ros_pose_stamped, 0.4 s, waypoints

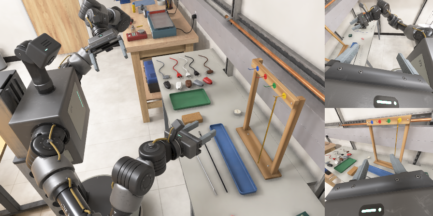R 596 -317 1125, 84 52 -17, 54 -84 12, 61. L 325 -15 1256, 17 -85 -50, -96 -3 -29, 110. Camera 426 -821 1656, 7 77 -64, 98 -16 -8
right_pose: {position: {x: 0.5964, y: -0.3173, z: 1.1253}, orientation: {x: -0.722, y: -0.251, z: -0.630, w: 0.138}}
right_gripper: {position: 0.0610}
left_pose: {position: {x: 0.3248, y: -0.0146, z: 1.2564}, orientation: {x: 0.569, y: -0.652, z: 0.436, w: 0.248}}
left_gripper: {position: 0.1100}

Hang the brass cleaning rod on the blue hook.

right_pose: {position: {x: 0.6875, y: -0.3016, z: 1.1309}, orientation: {x: -0.783, y: -0.124, z: -0.606, w: 0.067}}
right_gripper: {position: 0.0470}
left_pose: {position: {x: 0.3251, y: -0.0142, z: 1.2561}, orientation: {x: 0.569, y: -0.652, z: 0.436, w: 0.249}}
